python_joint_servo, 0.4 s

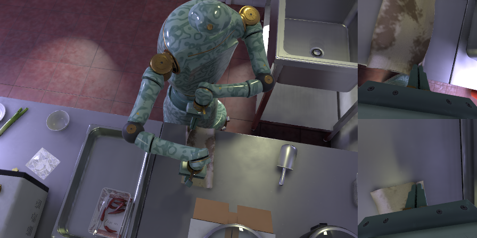R joints 89 59 -80 99 114 -125 123, 521 -395 44, -2 -28 -96, -65 -73 23, 2. L joints 83 -14 -90 103 80 -96 107, 320 -221 42, 17 -43 -88, -63 -74 24, 2. Torso joints 217. Camera 859 -616 1409, -40 24 -89, 56 83 -3
right.servo_j([1.560, 1.035, -1.396, 1.732, 1.994, -2.182, 2.141])
right.gripper.move(0.002)
left.servo_j([1.440, -0.238, -1.567, 1.805, 1.393, -1.683, 1.865])
left.gripper.move(0.002)
torso.move(0.217)

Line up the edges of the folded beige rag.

right.servo_j([1.501, 1.085, -1.388, 1.787, 1.926, -2.120, 2.094])
right.gripper.move(0.008)
left.servo_j([1.404, -0.298, -1.608, 1.745, 1.362, -1.672, 1.894])
left.gripper.move(0.017)
